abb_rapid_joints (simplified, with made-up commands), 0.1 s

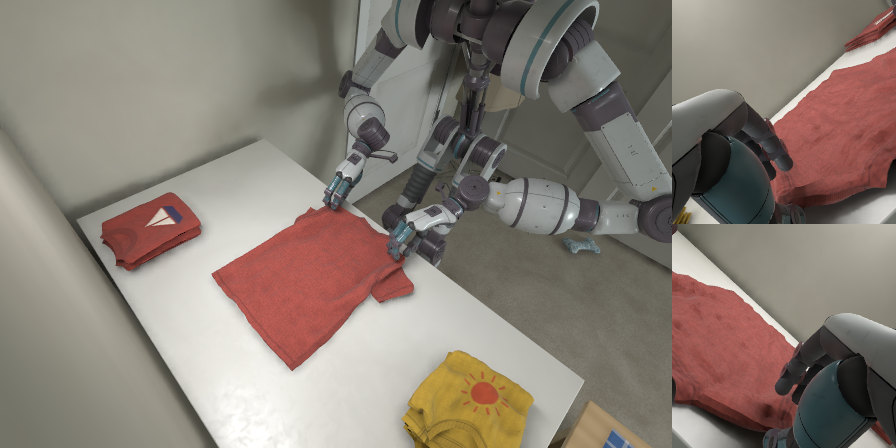R joints 10 38 -41 137 -28 -57 46, 471 -78 46, 48 1 -88, 84 28 47, 38, tips 21 29 153, 30 87 154, 6 87 154. L joints 9 59 -41 139 -31 -54 69, 463 190 47, 49 0 -87, -85 22 -48, 39, tips 21 -28 153, 30 -87 155, 6 -87 154. Torso joints 509. Base. Camera 1062 527 841, -48 -49 -73, -75 66 5
T_ROB_R: MoveAbsJ [10.2,38.1,-41.5,136.9,-27.7,-56.9,46.4], v10, fine, tool0;
T_ROB_R: g_MoveTo 37.9;
T_ROB_R: Set_thumb [21.3,28.8,153.0];
T_ROB_R: Set_index [30.1,86.9,154.3];
T_ROB_R: Set_middle [5.8,87.3,154.0];
T_ROB_L: MoveAbsJ [8.6,58.7,-40.8,138.7,-31.3,-53.7,69.4], v10, fine, tool0;
T_ROB_L: g_MoveTo 38.5;
T_ROB_L: Set_thumb [21.3,-28.5,153.3];
T_ROB_L: Set_index [29.9,-87.4,154.8];
T_ROB_L: Set_middle [5.7,-87.5,154.1];
Set_torso [509.0];
Set_base [0.0,0.0,0.0];

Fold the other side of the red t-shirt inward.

T_ROB_R: MoveAbsJ [10.2,37.9,-41.6,138.5,-29.0,-57.6,45.9], v150, fine, tool0;
T_ROB_R: Set_thumb [21.2,29.0,153.1];
T_ROB_R: Set_index [30.1,87.0,154.2];
T_ROB_R: Set_middle [5.8,87.4,154.0];
T_ROB_L: MoveAbsJ [8.0,59.4,-39.8,140.4,-32.4,-54.2,69.6], v150, fine, tool0;
T_ROB_L: g_MoveTo 38.9;
T_ROB_L: Set_thumb [21.3,-28.6,153.3];
T_ROB_L: Set_index [30.2,-87.6,154.0];
T_ROB_L: Set_middle [5.8,-87.6,154.0];
Set_base [-0.1,0.1,0.0];
